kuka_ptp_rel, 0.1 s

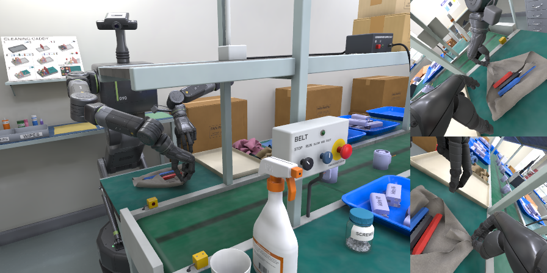R joints 83 9 -97 45 119 -49 -55, 612 14 37, 0 2 -100, 23 97 2, 0, tips 16 36 123, 23 47 124, 5 43 123, -10 43 56, -22 42 51. L joints 95 37 -108 122 42 -72 91, 453 92 91, 0 0 -100, -99 11 0, 93, tips 15 7 124, 24 -100 125, 6 -101 125, -10 -40 67, -22 -38 60. Torso joints 246. Base. Camera 1483 -398 461, -83 48 -27, 51 86 -5

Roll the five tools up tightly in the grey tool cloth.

L: PTP_REL {A1 0.15, A2 0.42, A3 -0.18, A4 -0.02, A5 0.16, A6 2.16, A7 -2.71}
L: GRIP(70.4)
L: SET_thumb({thumb_x 0.1, thumb_y -2.2, thumb_z -0.3})
L: SET_index({index_x -0.1, index_y 3.0, index_z -0.5})
L: SET_middle({middle_x 0.2, middle_y 5.0, middle_z -0.4})
